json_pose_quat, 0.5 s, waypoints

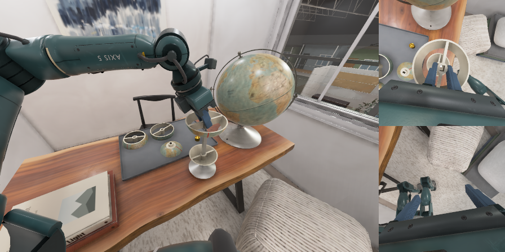R 278 -371 1011, 0 0 -100, 0 -100 0, 110. L 439 39 993, 27 -34 -90, -77 -64 1, 23. Base. Head 12 35. Camera 116 18 1201, 80 17 -57, 21 -98 0
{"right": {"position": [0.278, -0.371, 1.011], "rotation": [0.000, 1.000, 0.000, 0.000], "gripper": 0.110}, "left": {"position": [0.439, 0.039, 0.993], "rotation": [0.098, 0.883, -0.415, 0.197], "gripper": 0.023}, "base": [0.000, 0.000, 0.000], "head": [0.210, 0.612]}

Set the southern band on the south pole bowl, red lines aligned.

{"left": {"position": [0.442, 0.038, 0.925], "rotation": [0.098, 0.883, -0.415, 0.198], "gripper": 0.000}}
